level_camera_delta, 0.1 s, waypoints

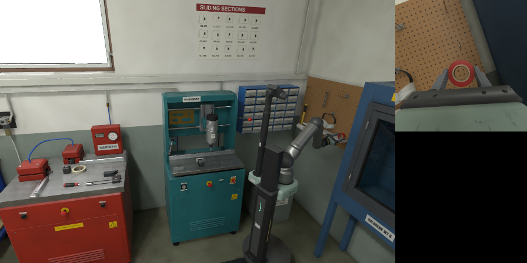R 1291 755 1798, 94 -34 10, 20 27 -94, 60. Base. Camera 1061, 1 38 93, 100 -2 0

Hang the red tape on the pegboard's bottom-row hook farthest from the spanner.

R546454500513502499490 B500500500
